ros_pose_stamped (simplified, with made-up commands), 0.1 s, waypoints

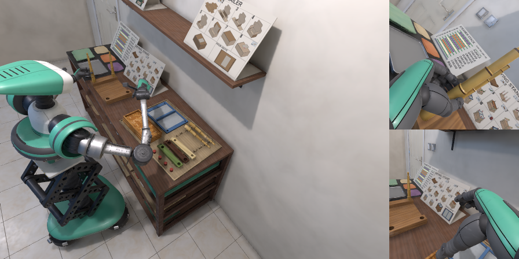R 531 -55 341, 10 64 -77, 84 36 41, 96, tips 15 -12 123, 21 106 124, 4 106 125, -13 107 122, -28 104 102. L 580 570 140, 85 -52 -2, -52 -85 -3, 19, tips 15 -29 124, 21 -63 125, 4 -63 125, -12 -63 122, -27 -59 109. Base. Camera -180 -957 1191, 59 36 -72, 62 -77 12
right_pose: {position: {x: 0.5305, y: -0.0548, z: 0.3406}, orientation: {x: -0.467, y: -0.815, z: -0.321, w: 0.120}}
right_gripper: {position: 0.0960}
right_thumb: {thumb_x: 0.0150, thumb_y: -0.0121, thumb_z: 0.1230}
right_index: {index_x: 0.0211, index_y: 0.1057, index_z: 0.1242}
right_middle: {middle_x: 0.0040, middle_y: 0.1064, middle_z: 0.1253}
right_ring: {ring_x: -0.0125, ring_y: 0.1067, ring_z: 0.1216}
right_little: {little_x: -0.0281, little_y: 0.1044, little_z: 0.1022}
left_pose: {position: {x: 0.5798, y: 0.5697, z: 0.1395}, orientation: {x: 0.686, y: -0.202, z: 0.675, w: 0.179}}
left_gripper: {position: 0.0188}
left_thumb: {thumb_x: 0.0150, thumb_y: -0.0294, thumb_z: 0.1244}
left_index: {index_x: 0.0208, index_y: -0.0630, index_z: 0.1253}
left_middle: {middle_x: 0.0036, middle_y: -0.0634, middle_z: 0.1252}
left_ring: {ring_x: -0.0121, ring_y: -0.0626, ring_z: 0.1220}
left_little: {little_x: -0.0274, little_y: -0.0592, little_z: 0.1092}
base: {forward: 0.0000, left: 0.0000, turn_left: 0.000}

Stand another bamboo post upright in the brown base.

right_pose: {position: {x: 0.5305, y: -0.0549, z: 0.3409}, orientation: {x: -0.467, y: -0.815, z: -0.321, w: 0.120}}
right_thumb: {thumb_x: 0.0149, thumb_y: -0.0120, thumb_z: 0.1231}
right_index: {index_x: 0.0211, index_y: 0.1056, index_z: 0.1243}
right_middle: {middle_x: 0.0039, middle_y: 0.1063, middle_z: 0.1253}
right_ring: {ring_x: -0.0126, ring_y: 0.1067, ring_z: 0.1216}
right_little: {little_x: -0.0282, little_y: 0.1043, little_z: 0.1022}
left_pose: {position: {x: 0.5798, y: 0.5697, z: 0.1245}, orientation: {x: 0.684, y: -0.200, z: 0.678, w: 0.181}}
left_gripper: {position: 0.0047}
left_thumb: {thumb_x: 0.0135, thumb_y: -0.0453, thumb_z: 0.1198}
left_index: {index_x: 0.0203, index_y: -0.0540, index_z: 0.1223}
left_middle: {middle_x: 0.0044, middle_y: -0.0593, middle_z: 0.1233}
left_ring: {ring_x: -0.0120, ring_y: -0.0592, ring_z: 0.1209}
left_little: {little_x: -0.0275, little_y: -0.0599, little_z: 0.1092}
base: {forward: -0.0002, left: 0.0004, turn_left: 0.001}
